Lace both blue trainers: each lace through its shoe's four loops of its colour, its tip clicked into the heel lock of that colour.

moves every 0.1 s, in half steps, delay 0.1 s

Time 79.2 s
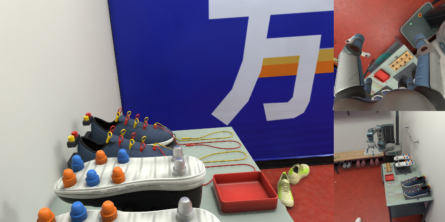C520 R588529310500600500400500497161t500407658i593500658m500593658r407500658e558473247

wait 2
Re511500495
Re523500491
Re534500488
Re536500487
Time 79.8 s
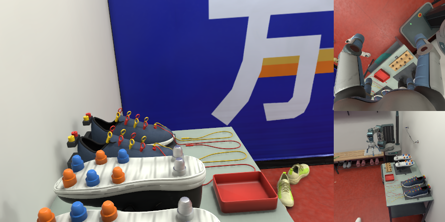C520 R588529310500600500400500497161t500407658i593500658m500593658r407500658e560473246

Re534500488
Re527500491
hold
Re517500496
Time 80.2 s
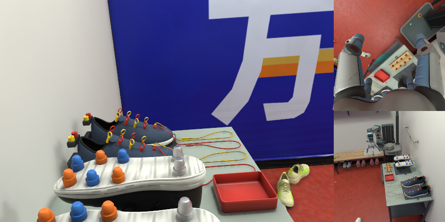C520 R588529310500600500400500497161t500407658i593500658m500593658r407500658e567473244

hold
Re519500496
hold
Re512500498
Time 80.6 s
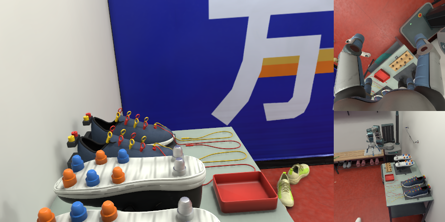C520 R588529310500600500400500497161t500407658i593500658m500593658r407500658e571473244

hold
Re510500499
hold
Re508498499
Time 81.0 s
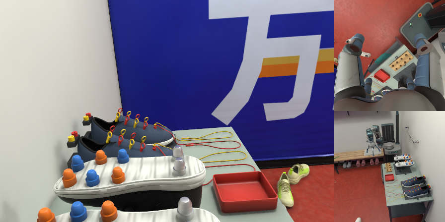C520 R588529310500600500400500497161t500407658i593500658m500593658r407500658e573473244

hold
Re506500501
Re506500501
hold
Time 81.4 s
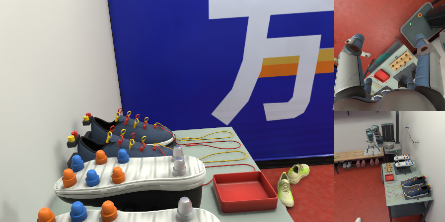C520 R588529310500600500400500497161t500407658i593500658m500593658r407500658e574473244

Re504500501
hold
Re504500501
hold
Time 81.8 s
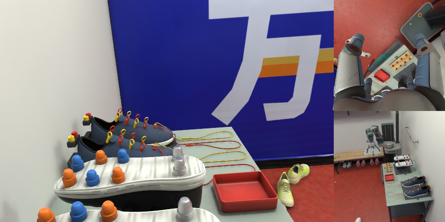C520 R588529310500600500400500497161t500407658i593500658m500593658r407500658e575473244

hold
Re502500500
hold
hold
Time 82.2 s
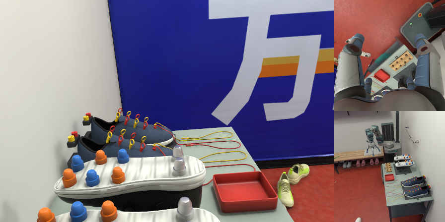C520 R588530311500600500400500497161t500407658i593500658m500593658r407500658e575473244

hold
hold
hold
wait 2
B500500498
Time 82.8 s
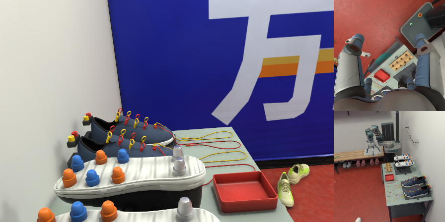C520 R588529310500600500400500497161t500407658i593500658m500593658r407500658e576473244

B500500493
B500500486
B500500478
B500500471
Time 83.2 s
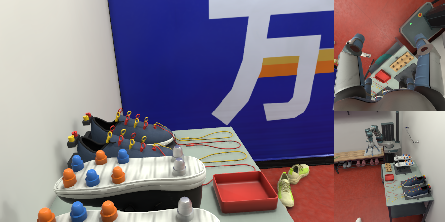C520 R591529309500600500400500500161t500407658i593500658m500593658r407500658e576473243

B500500464
R502500498 B500500458
B500500452
B500500446
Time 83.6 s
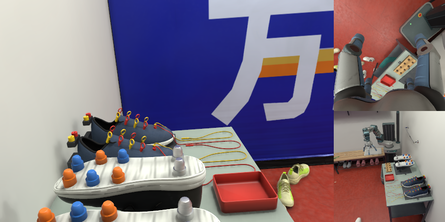C520 R603529300500600500401500512161t500407658i593500658m500593658r407500658e580473237

B500500441
B500500436
B500500432
B500500428
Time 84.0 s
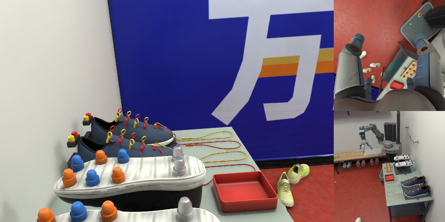C520 R619529283500600500405500530161t500407658i593500658m500593658r407500658e585473226

B500500424
B500500421
B500500420
B500500419
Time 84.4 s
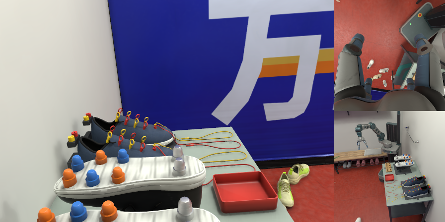C520 R635530257500600500414500552161t500407658i593500658m500593658r407500658e588473211

B500500418
R500500498 B500500417
B500500418
B500500420
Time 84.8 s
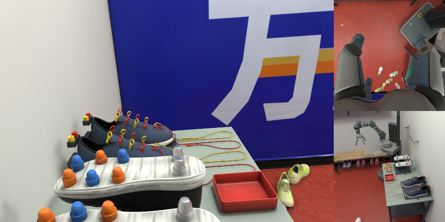C520 R644530227500600500430500571161t500407658i593500658m500593658r407500658e587473194

B500500422
B500500424
B500500427
R500498502 B500500431
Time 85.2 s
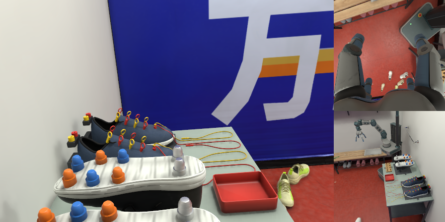C520 R646530197500600500449500586161t500407658i593500658m500593658r407500658e583473178

B500500436
B500500441
B500500446
B500500452
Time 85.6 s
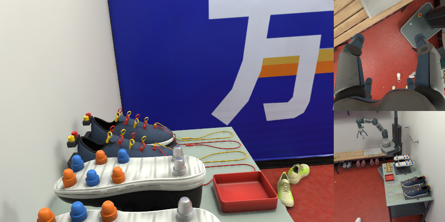C520 R642529174500600500467500594161t500407658i593500658m500593658r407500658e576473167

B500500459
B500500465
B500500472
R502500502 B500500478
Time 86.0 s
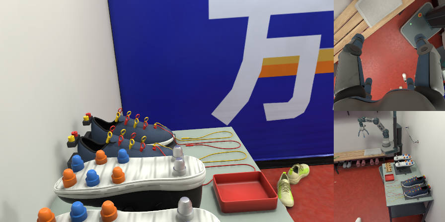C520 R637529159500600500478500598161t500407658i593500658m500593658r407500658e570473160

B500500486
B500500493
B503500500
B512500504
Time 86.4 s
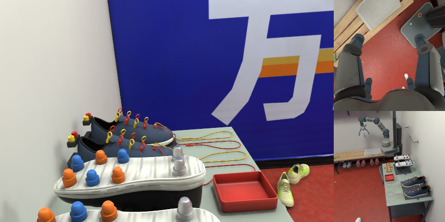C520 R636529155500600500482500598161t500407658i593500658m500593658r407500658e568473158

B525500509
B537500513
R504502503 B546501517
B553501519
